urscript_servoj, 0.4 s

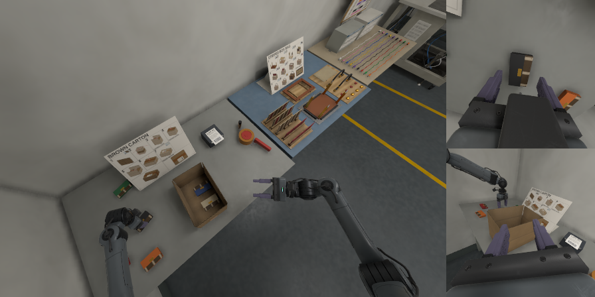R joints 5 36 -17 82 -73 28 159, 389 -144 309, 8 98 -16, 94 -2 34, 50. L joints -14 0 34 87 -20 -72 -51, 277 446 80, 3 4 -100, -60 -80 -5, 76. Torso joints 746. Base. Head 0 63. Camera 223 0 1019, 45 0 -89, 0 -100 0
servoj([0.0949, 0.6196, -0.3010, 1.4303, -1.2687, 0.4934, 2.7783]) # right
rq_move(119) # right
servoj([-0.2390, -0.0076, 0.5967, 1.5147, -0.3474, -1.2484, -0.8912]) # left
rq_move(50) # left
set_torso([0.746])
set_base([0.000, 0.000, 0.0000])
set_head([-0.0010, 1.1007])

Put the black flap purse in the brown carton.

servoj([0.0962, 0.6195, -0.3019, 1.4290, -1.2694, 0.4939, 2.7777]) # right
servoj([-0.1833, -0.0012, 0.6704, 1.4180, -0.3746, -1.2541, -0.8953]) # left
rq_move(49) # left
set_base([0.000, 0.000, 0.0005])
